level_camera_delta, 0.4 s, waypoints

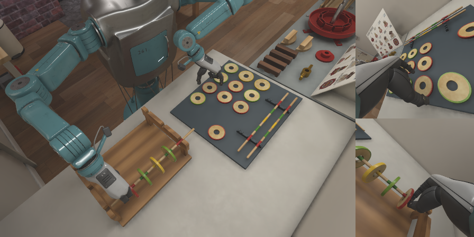R -197 637 176, 0 100 1, 71 0 -70, 0, tips 16 37 124, 16 56 125, 6 44 67. L 91 693 644, 0 100 0, -99 0 15, 52, tips 15 -1 125, 15 -92 126, 6 -44 74. Base. Camera 742, -6 83 56, 100 7 0

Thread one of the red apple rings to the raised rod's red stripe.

R499499500499500500500t500505498i501495498m500500500 L500501501500500500501t500500500i500500500m500500500 B500500500
